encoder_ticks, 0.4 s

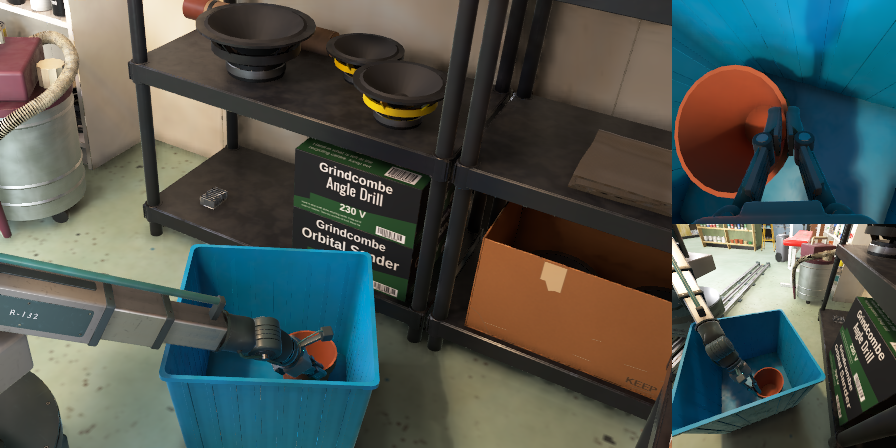R joints 40 63 95 97 24 -27 -16, 626 -434 11, 58 -25 -77, -61 -77 -21, 4. Torso joints 103. Base. Camera -434 -997 1264, 73 37 -58, 49 -87 6
2508,2765,95,97,2325,1739,1864,4,103,0,0,2048

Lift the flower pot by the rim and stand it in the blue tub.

2507,2769,92,94,2313,1738,1873,43,103,0,0,2048
